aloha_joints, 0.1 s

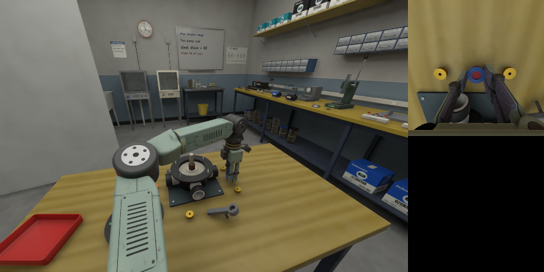R joints -1 111 91 84 69 92 18, 638 -385 32, 0 0 -100, -98 19 0, 34. Torso joints 567. Base. Camera 238 -42 469, 80 -42 -43, -46 -89 0
[-0.011, 1.942, 1.584, 1.459, 1.201, 1.599, 0.308, 0.28, 0.567, 0.000, 0.000, 0.000]

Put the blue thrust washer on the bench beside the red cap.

[-0.011, 1.942, 1.584, 1.459, 1.201, 1.599, 0.308, 0.42, 0.567, 0.000, 0.000, 0.000]
